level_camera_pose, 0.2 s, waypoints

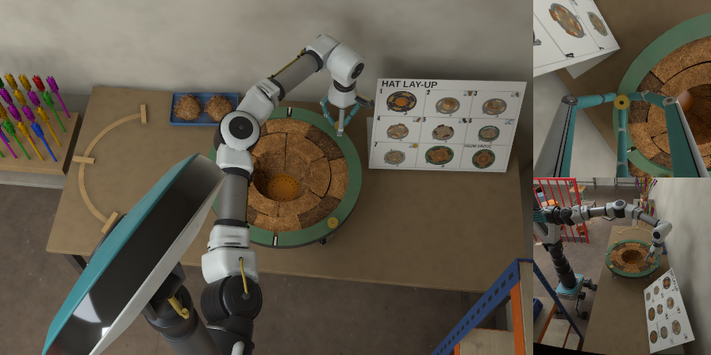R 177 1590 1026, 1 100 0, -90 0 -44, 23, tips 0 -19 199, 15 9 199, -15 9 198. Base. Camera 1748, -2 88 47, 100 2 0
R544897506501600500410500456023t500500500i500500500m500500500 B500500500

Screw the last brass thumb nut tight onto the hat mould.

R544900506501600500410501456009t500509498i489492496m511492496
